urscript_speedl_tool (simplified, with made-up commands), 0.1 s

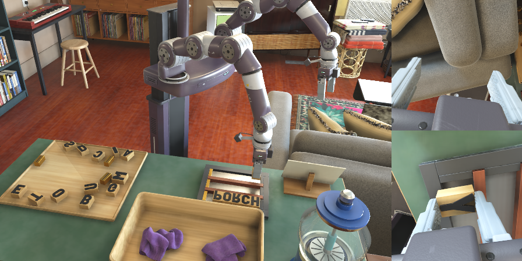R 263 830 1026, 1 100 4, -18 4 -98, 49. L 585 637 1327, 12 99 -10, -64 0 -77, 94. Base. Camera 895, 2 54 84, 100 -3 0

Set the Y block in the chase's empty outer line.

right: speedl(in_tool([0.002, 0.001, 0.061, 0.07, -0.07, 0.00]), a=5)
right: rq_move(148)
left: speedl(in_tool([0.000, 0.000, 0.000, 0.00, 0.00, 0.00]), a=5)
left: rq_move(0)
set_base([0.000, 0.000, 0.00])
